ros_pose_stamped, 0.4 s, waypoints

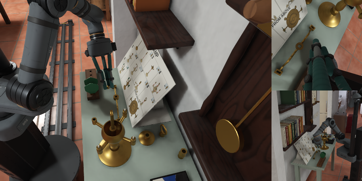R 394 231 141, 37 -52 -77, 23 -75 62, 19. Base. Camera 617 -273 726, -13 65 -75, 97 25 5
pose: {position: {x: 0.3944, y: 0.2307, z: 0.1409}, orientation: {x: 0.925, y: 0.174, z: 0.144, w: 0.306}}
gripper: {position: 0.0190}
base: {forward: 0.0000, left: 0.0000, turn_left: 0.000}

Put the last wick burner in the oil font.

pose: {position: {x: 0.4005, y: 0.1499, z: 0.1803}, orientation: {x: 0.871, y: 0.034, z: 0.269, w: 0.410}}
gripper: {position: 0.0149}
